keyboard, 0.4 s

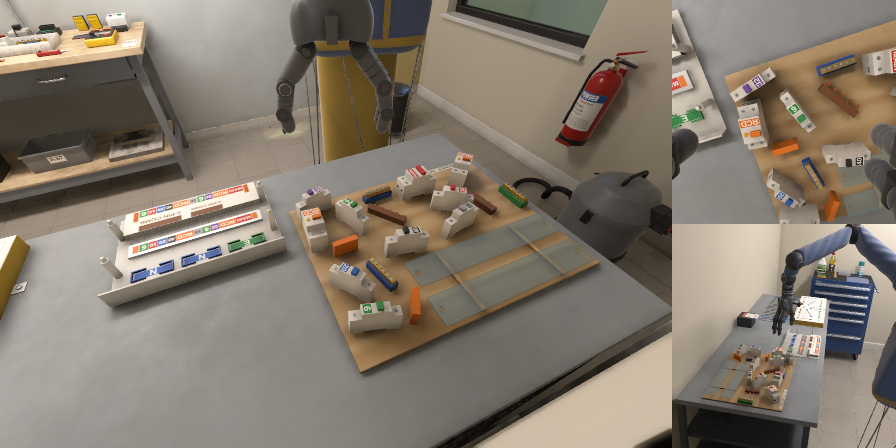R -9 232 472, 1 100 0, 100 -1 2, 134, tips 0 -79 177, 15 77 178, -15 77 178. Base. Camera 1337, -2 71 70, 100 3 0

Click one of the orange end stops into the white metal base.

> d43 f40 s76 e4 l1 x28 thumb 0 8 0 index 0 -16 0 middle 0 -16 0
